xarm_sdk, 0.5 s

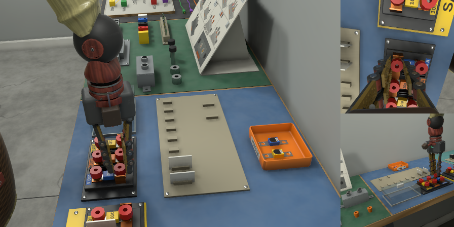R 481 39 59, 0 0 -100, -92 -39 0, 23. Camera 696 -511 583, -15 81 -57, 99 15 -4
arm.set_servo_cartesian([481.3, 38.7, 59.5, 179.9, 0.1, -67.0])
arm.set_gripper_position(150)

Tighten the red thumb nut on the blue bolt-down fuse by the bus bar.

arm.set_servo_cartesian([482.6, 39.3, 59.8, 180.3, 0.2, -135.4])
arm.set_gripper_position(125)
